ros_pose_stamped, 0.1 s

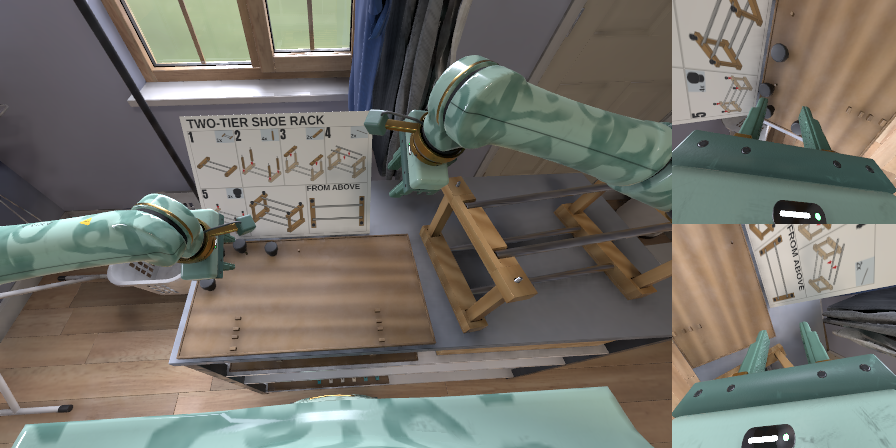R 469 -132 253, 40 16 -90, 92 -3 40, 43. L 406 197 127, 38 -5 -92, -92 -3 -38, 45. Base. Camera 122 -4 595, 59 -3 -81, -5 -100 0
right_pose: {position: {x: 0.4691, y: -0.1319, z: 0.2525}, orientation: {x: 0.690, y: 0.690, z: 0.204, w: 0.086}}
right_gripper: {position: 0.0435}
left_pose: {position: {x: 0.4060, y: 0.1971, z: 0.1267}, orientation: {x: -0.700, y: 0.686, z: -0.156, w: 0.120}}
left_gripper: {position: 0.0450}
base: {forward: 0.0000, left: 0.0000, turn_left: 0.000}

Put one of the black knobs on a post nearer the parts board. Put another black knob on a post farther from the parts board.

right_pose: {position: {x: 0.4695, y: -0.1315, z: 0.2524}, orientation: {x: 0.690, y: 0.690, z: 0.203, w: 0.086}}
left_pose: {position: {x: 0.4065, y: 0.1974, z: 0.1264}, orientation: {x: -0.700, y: 0.686, z: -0.156, w: 0.120}}
base: {forward: 0.0007, left: 0.0034, turn_left: -0.001}
